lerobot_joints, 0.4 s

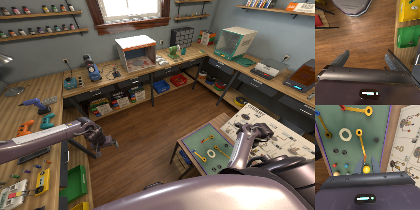R joints 1 10 55 85 45 -97 57, 240 -604 157, 0 0 -100, 37 -93 0, 22. L joints 76 42 -113 87 -57 -9 134, 457 233 140, 0 0 -100, 0 100 0, 110. Torso joints 925. Base. Camera 130 -22 854, 64 -17 -75, -26 -97 0
{"right_j1.pos": 1.4, "right_j2.pos": 10.4, "right_j3.pos": 54.8, "right_j4.pos": 85.5, "right_j5.pos": 45.5, "right_j6.pos": -96.7, "right_j7.pos": 57.4, "right_grip.pos": 20, "left_j1.pos": 75.9, "left_j2.pos": 42.3, "left_j3.pos": -113.2, "left_j4.pos": 87.3, "left_j5.pos": -56.6, "left_j6.pos": -9.0, "left_j7.pos": 134.5, "left_grip.pos": 100, "t1.pos": 925.0, "forward.pos": 0.0, "left.pos": 0.0, "turn_left.pos": 0.0}

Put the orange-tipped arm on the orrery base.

{"right_j1.pos": 4.5, "right_j2.pos": 5.5, "right_j3.pos": 54.3, "right_j4.pos": 82.4, "right_j5.pos": 44.1, "right_j6.pos": -89.3, "right_j7.pos": 55.8, "right_grip.pos": 20, "left_j1.pos": 75.9, "left_j2.pos": 42.2, "left_j3.pos": -113.2, "left_j4.pos": 87.2, "left_j5.pos": -56.7, "left_j6.pos": -9.0, "left_j7.pos": 134.5, "left_grip.pos": 100, "t1.pos": 924.9, "forward.pos": -0.1, "left.pos": -0.1, "turn_left.pos": 0.0}
